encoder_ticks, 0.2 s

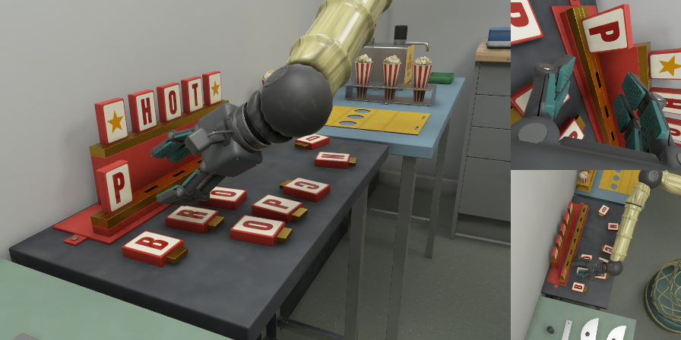R joints 102 -10 64 93 40 72 53, 742 368 79, 82 17 -54, 56 -41 72, 61. Torso joints 603. Camera 254 782 320, 59 -73 -35, -78 -62 -2
3211,1935,2777,3105,2504,2865,2649,61,603

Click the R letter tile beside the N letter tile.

3237,1938,2766,3109,2561,2832,2541,61,603
